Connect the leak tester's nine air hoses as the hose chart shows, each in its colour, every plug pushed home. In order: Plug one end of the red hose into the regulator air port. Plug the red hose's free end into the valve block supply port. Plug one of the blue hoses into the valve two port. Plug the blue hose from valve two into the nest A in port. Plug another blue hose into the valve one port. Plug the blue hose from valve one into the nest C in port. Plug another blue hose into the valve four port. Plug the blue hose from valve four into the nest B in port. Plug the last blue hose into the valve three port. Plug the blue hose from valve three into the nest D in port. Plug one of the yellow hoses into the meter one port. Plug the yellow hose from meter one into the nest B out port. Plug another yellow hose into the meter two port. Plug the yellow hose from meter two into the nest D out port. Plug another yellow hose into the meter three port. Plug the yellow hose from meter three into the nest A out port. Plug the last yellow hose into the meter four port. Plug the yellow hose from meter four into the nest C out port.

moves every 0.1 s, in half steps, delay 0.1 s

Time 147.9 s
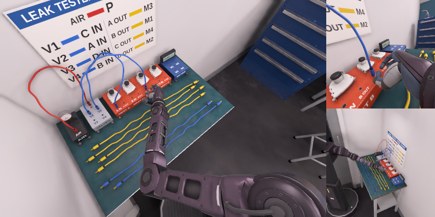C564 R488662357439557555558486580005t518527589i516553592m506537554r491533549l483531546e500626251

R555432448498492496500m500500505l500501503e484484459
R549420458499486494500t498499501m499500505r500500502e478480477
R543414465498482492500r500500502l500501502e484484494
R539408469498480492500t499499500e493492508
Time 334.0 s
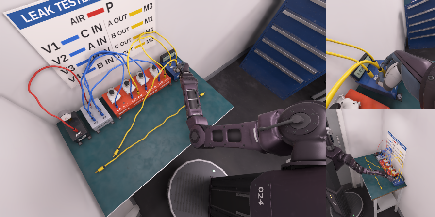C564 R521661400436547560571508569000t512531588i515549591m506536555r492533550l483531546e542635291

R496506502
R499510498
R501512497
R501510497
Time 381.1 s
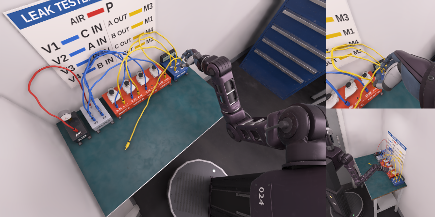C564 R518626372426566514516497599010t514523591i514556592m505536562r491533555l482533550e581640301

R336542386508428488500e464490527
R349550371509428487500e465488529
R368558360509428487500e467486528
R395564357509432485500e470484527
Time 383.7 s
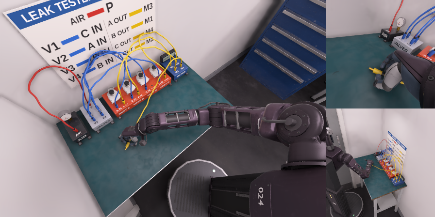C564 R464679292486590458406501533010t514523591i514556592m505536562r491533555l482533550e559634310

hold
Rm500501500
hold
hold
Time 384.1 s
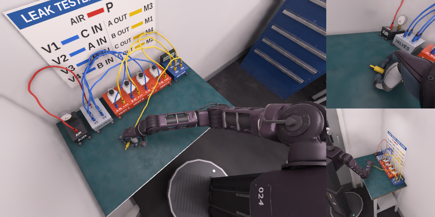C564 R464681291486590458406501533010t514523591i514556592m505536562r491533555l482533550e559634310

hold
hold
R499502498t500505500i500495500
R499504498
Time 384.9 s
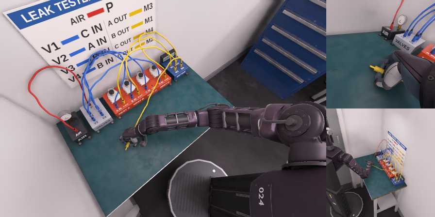C564 R464681291486590458406500533004t515528591i515551592m505537562r491533555l482533550e559634309

R501504497500498500500t500506496i501492495m500500499r500501499l500500499
Rt501514492i503484490m500500497r500500498l501500498
Rt503520487i505480486r500500497
Rt502519488i504483488m500500497l501501498
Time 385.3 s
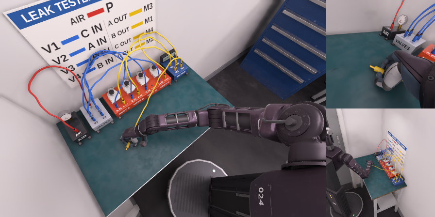C564 R464682291486590458405500532002t515528589i516548590m506537561r491534554l482533549e559634310

Rt503520488i504482488m500500497r500500498l501500498
Rt502516492i503485491r500500498
Ri503484491m500500497r500500498l500500498
Rt502518490i504482489r500500498l500500498
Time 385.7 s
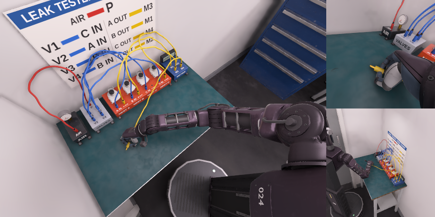C564 R465682291486590458405500532001t515529589i516548590m506537557r492533551l483533547e559634310

Rt502520487i504481486m500500498r500500498
R499502498m500500498r500501498l500501498
Rt503520487l502498502
hold
Rr500500499
hold
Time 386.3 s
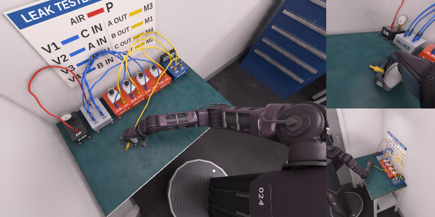C564 R464682291486590458405500532001t515529589i516548590m506537554r492534549l483531546e559634310

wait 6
R500474500
R502444504504498500500
R506422517513490500500
R511414528524482500500
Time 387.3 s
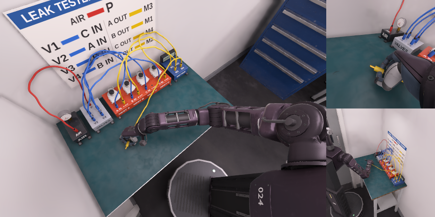C564 R465676292486590459405500532001t515529589i516548590m506537553r492534548l484531547e560633311

R514416535529476500500
R517426536530474499500
R515430537530474499500
R514434535530476499500
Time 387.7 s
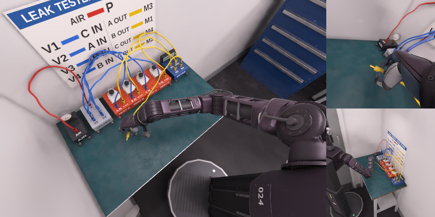C564 R468658300492597478401495514000t515529589i516548590m506537553r492534548l484531547e559623325

R514434535530476499500
R517434536530476499500
R517438536530476499500
R517438538529476500500
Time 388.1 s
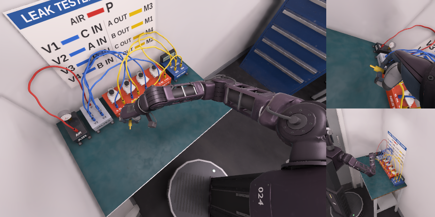C564 R471644309494600499400494495000t515529589i516548590m506537553r492534548l484531547e559613334

R516438541529476502500
R516438541529476502500
R519438542530476504500
R520436544529476506500
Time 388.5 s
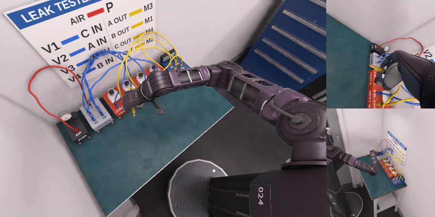C564 R474633318491598517402495479000t515529589i516548590m506537553r492534548l484531547e561605340

R521438545527476507500
R522438547527474507500
R521440552527474510500
R523442555527474512500
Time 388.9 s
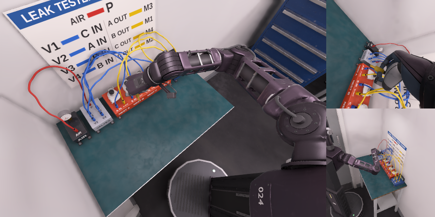C564 R478620328482592535408497460000t515529589i516548590m506537553r492534548l484531547e568593347

R525444555526476513500
R526448556524474513500
R526462556524474513500
R526480556523474516500
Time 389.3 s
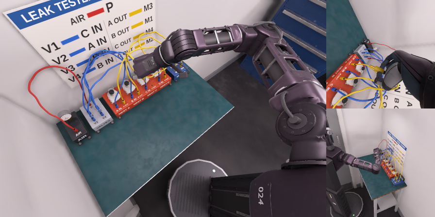C564 R484606343464580547419498441000t515529589i516548590m506537553r492534548l484531547e583566351

R529516555520474515500
R532552556518476516500
R531580548515482513500
R527598536511486510500
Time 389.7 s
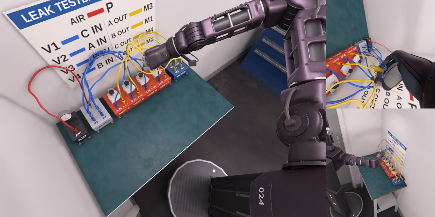C564 R489610353449569550430500429000t515529589i516548590m506537553r492534548l484531547e587550349

R522606529509488509500
R518606529509488509500
R511606530509490509500
R506604532507492510500
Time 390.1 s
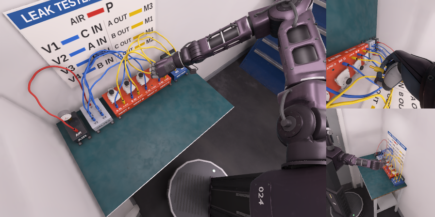C564 R494634362438561549438500421000t515529589i516548590m506537553r492534548l484531547e584565351

R491600537507494510500
R475596538509496509500
R465576529509498509500
R464552518508500507500
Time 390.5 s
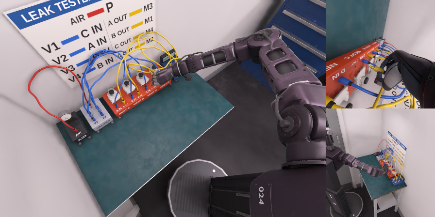C564 R492652369432554549441500419000t515529589i516548590m506537553r492534548l484531547e583586349

R477524508
R492506502
hold
hold
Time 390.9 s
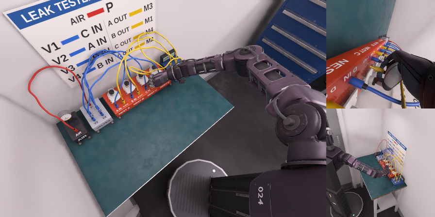C564 R487660372430550550442500419000t515529589i516548590m506537553r492534548l484531547e578596346

hold
hold
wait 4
R498502496502500508500
R501506497503500516500
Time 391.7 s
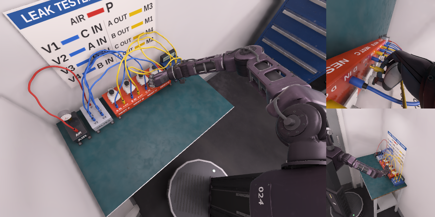C564 R487659372430550551442500419000t515529589i516548590m506537553r492534548l484531547e578597346

R503508497503500521500
R502510499502500519500
R501514497501500513500
R500516496
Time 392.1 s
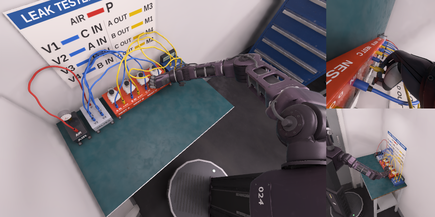C564 R487661372424539551442494419000t515529589i516548590m506537553r492534548l484531547e579604342

R500512496
R499506498
hold
hold
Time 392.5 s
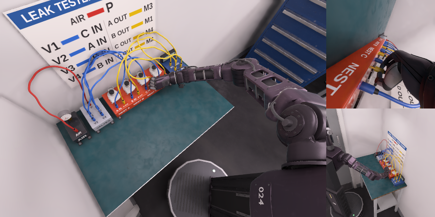C564 R487663372423538551442493419000t514529589i516548590m506537553r492534548l483531547e578605341

hold
hold
hold
hold
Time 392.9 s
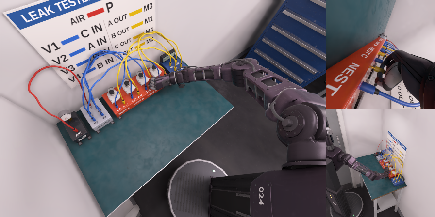C564 R487663372423538551442493419000t514529589i516548590m506537553r492534548l483531547e578605341

hold
hold
hold
hold
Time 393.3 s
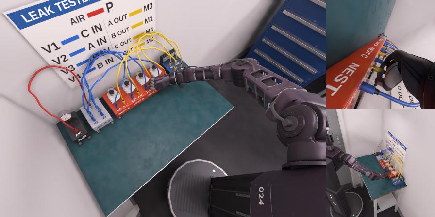C564 R487663372423538551442493419000t514529589i516548590m506537553r492534548l483531547e578605341

hold
hold
R501504497496500495500
R502508499490500492500
R502510499483500492500
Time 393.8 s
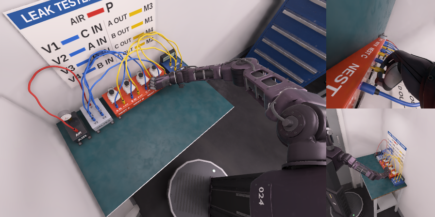C564 R487664372424542550442492419000t514530589i516548590m506537553r492534548l483531547e577604342

R503512501478500495500
R501512502480500500500
R502516499488500503500
R501520497495500509500
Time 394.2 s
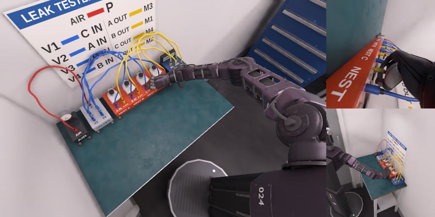C564 R487665372424548544442482421000t512530589i516548590m506537553r492534548l483531547e574605341

R502524499500502513500
R502524499502502510500
R502522499
hold
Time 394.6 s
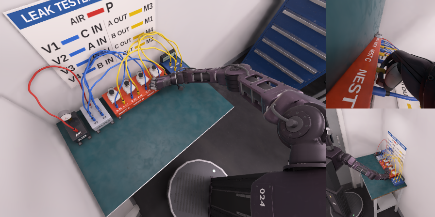C564 R488667372421542545443478421000t511530589i516548590m506537553r492534548l483531547e573610339

hold
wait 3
R500508500t504492502i500503500m500500509r500500508l499501502
R502504499t505491502i499510501r500500509
R509502496507500492500t505490503i498511502r499500509
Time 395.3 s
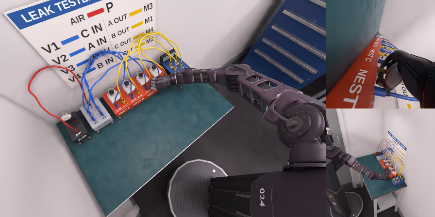C564 R488667372421542545443478421000t511530589i516549590m506537555r492534549l483531547e573609339

R517494490516500486500t503492502i498509501m499500502
R531488481522500481500i499501501m499500501l500501501
R545480473524498480500t500495501i500497500r500500499
R553468462516498486500e563436522
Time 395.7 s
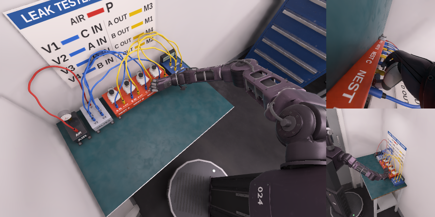C564 R492666370426545551441494419014t517521591i514559592m505537562r491534558l482532549e584601343

R557458452t498502500e563434517
R556456444t498504499r500500498e565444508
R552458441e568460495
R553458438t499503499e576474483
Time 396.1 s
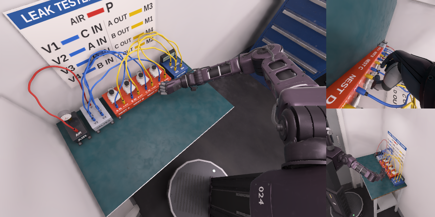C564 R503659361428546552441500419013t515521591i514556592m505537562r491534557l482533550e594592345

R560456433500500500500e588484471
R560454433
R545464449
R526478466
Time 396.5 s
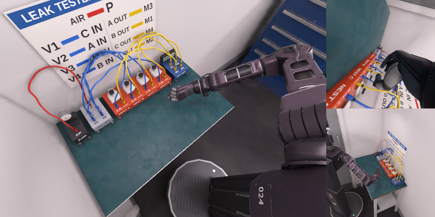C564 R516649346428546552441500419010t514524590i514556592m505537562r491534556l482533550e615587338

R516488477e528502480
R515490480e529510476
R516488477e531512472
R516488477e531514471
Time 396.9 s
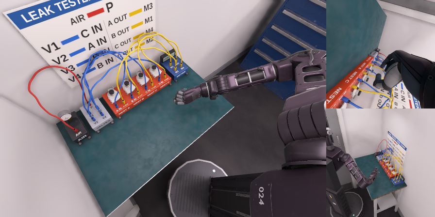C564 R520646342428546552441500419010t514524590i514556592m505537562r491534556l482533550e620588334

R514488478e528516470
R514488478e529516467
R516486477e530516464
R517486475500498500500e532518459
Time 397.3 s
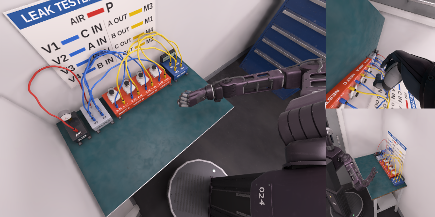C564 R524643337428546552441500419010t514524590i514556592m505537562r491534556l482533550e628592326

R519486474e530520455
R520488476e530518455
R518486476e528516456
R519486474e527516453
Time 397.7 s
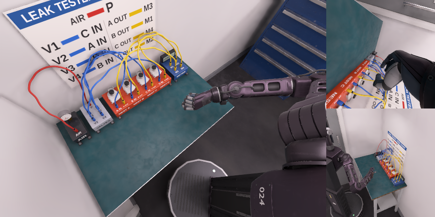C564 R528641332427546552442500419010t514524590i514556592m505537562r491534556l482533550e633594319

R523482468e532518439
R525480464502502499500e530520431
R515486475e519514454
R502496490500500500500
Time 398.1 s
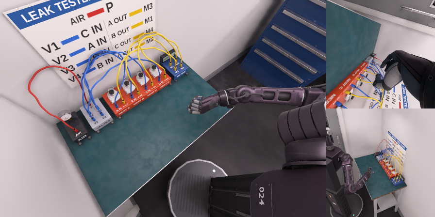C564 R533637326428546552441500419010t514524590i514556592m505537562r491534556l482533550e639597307

hold
R496500500
hold
hold
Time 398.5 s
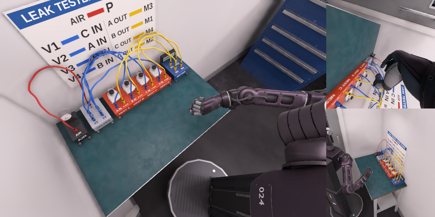C564 R534636325428546552441500419010t514524590i514556592m505537562r491534556l482533550e640598305

hold
hold
hold
hold
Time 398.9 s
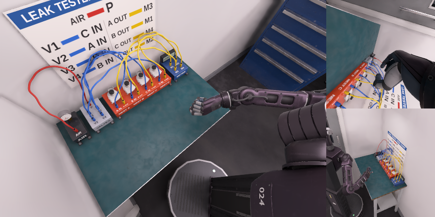C564 R534636325428545552441500419010t514524590i514556592m505537562r491534556l482533550e640598305

hold
hold
hold
hold
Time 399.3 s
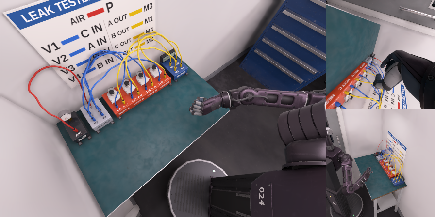C564 R534636325428545552441500419010t514524590i514556592m505537562r491534556l482533550e640598305

hold
hold
hold
hold
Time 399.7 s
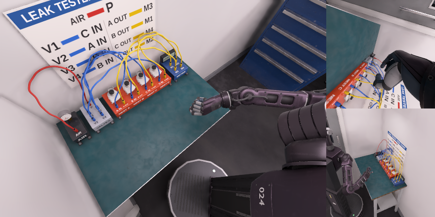C564 R534636325428545552441500419010t514524590i514556592m505537562r491534556l482533550e640598305

done
